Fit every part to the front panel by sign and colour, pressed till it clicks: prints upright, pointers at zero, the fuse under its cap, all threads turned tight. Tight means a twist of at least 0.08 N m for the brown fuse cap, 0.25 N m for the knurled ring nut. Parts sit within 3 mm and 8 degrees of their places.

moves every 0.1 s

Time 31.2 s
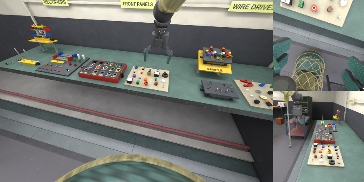C543 R529574391500600500597500477112e547462285 E514544

hold
B500500503
B500500511
B500500523
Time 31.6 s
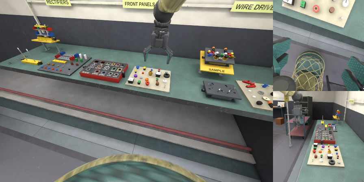C543 R529574391500600500597500477112e547462285 E514544

R498500500 B500500534
B500500544
R498500500 B500500553
B500500561
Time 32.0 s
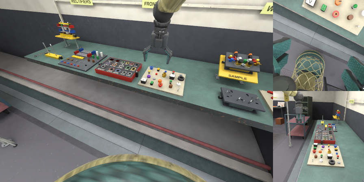C543 R529574391500600500597500477112e548462284 E514544

B500500567
R499500500 B500500572
B500500575
R499500500 B500500577
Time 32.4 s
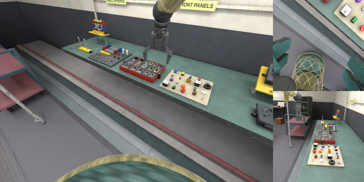C543 R529574391500600500597500477112e548462284 E514544

B500500577
B500500575
B500500571
B500500566
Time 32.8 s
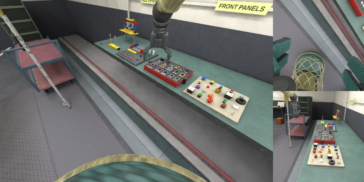C543 R529574391500600499597500477112e548462284 E514544

B500500560
R501499500 B500500552
B500500542
B500500532
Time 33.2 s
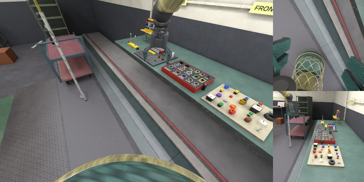C543 R529574391500600499597500477112e547462285 E514544

R501500499 B500500522
R501500499 B500500511
R502500499 B503500502
B510500499
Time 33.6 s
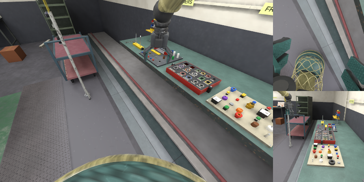C543 R529574391500600500597500477112e547462285 E514544

B519500499
B529500500
B537500500
B544500500
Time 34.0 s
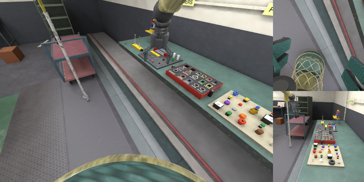C543 R529574391500600500597500477112e546462283 E514544

B551500500
B557500500
B562500500
B565500500
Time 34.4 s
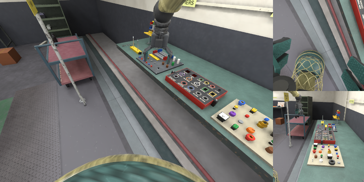C543 R529574391500600500597500477112e546462282 E514544

B567500500
B568500500
B567500500
B565500500
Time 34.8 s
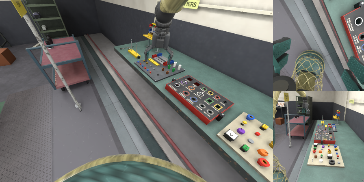C543 R532575391500600499597499477112e550462281 E514544

B562500500
B557500500
B550500500
B544500500
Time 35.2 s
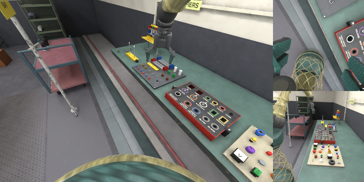C543 R533574390500600500597500477112e553461281 E514544

B537500500
B528500500
B518500500
B509500500
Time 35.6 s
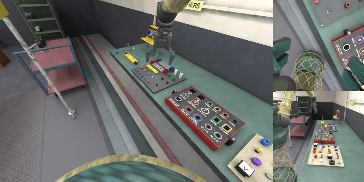C543 R533574390500600499597500477112e553461283 E514544

B503500496
B500500486
B499500472
R501503504 B500500459
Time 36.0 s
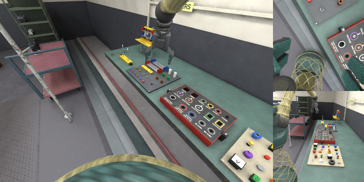C543 R531573392500600500597500477112e548462289 E514544

B500500448
B500500440
R499503503 B500500434
B499500429
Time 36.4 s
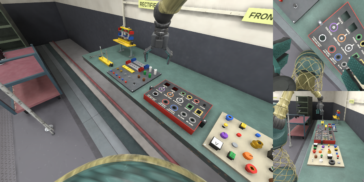C543 R530574394500600500597500477112e546464291 E514544

B499500426
B500500427
B500500431
B500500437
